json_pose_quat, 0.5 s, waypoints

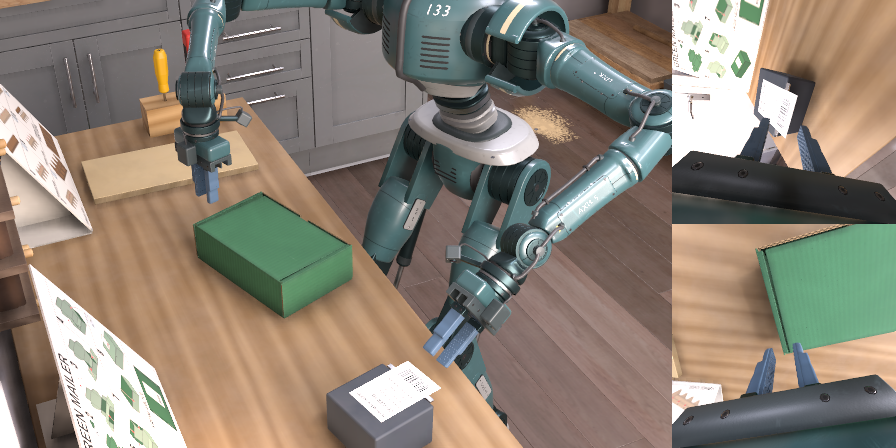R 564 -102 936, 2 0 -100, 0 100 0, 26. L 560 476 907, 81 -8 -58, -58 6 -81, 40. Base. Camera 1399 1190 1877, -55 -62 -56, -73 68 -2
{"right": {"position": [0.564, -0.102, 0.936], "rotation": [0.012, 0.000, 1.000, 0.001], "gripper": 0.026}, "left": {"position": [0.560, 0.476, 0.907], "rotation": [0.306, -0.597, 0.659, -0.340], "gripper": 0.040}, "base": [0.000, 0.000, 0.000]}

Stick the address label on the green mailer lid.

{"left": {"position": [0.593, 0.468, 0.883], "rotation": [0.304, -0.594, 0.662, -0.342]}}
